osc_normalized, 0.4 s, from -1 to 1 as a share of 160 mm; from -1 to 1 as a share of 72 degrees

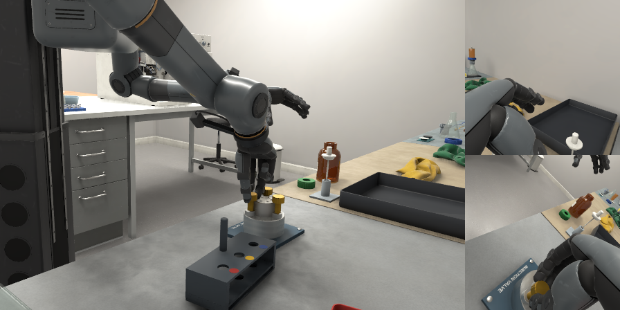R 412 -205 93, -1 -1 -100, 42 91 -1, 15, tips 16 31 123, 25 62 124, 6 63 124, -14 43 57. L 541 152 216, 43 -64 -64, -90 -29 -32, 96, tips 17 13 122, 29 -106 123, 6 -107 125, -18 -107 121. Base. Camera 341 -972 337, 4 98 -21, 100 -3 4

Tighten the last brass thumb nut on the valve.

[0.001, 0.013, 0.000, 0.002, -0.003, -0.437, 0.99, -0.007, -0.045, 0.032, 0.000, 0.023, 0.012, 0.000, 0.024, 0.018, 0.000, 0.000, 0.000, 0.000, 0.000, 0.000, 0.000, 0.000, 0.000, -1.00, 0.000, 0.000, 0.000, 0.000, 0.000, 0.000, 0.000, 0.000, 0.000, 0.000, 0.000, 0.000, 0.000, 0.000, 0.000]
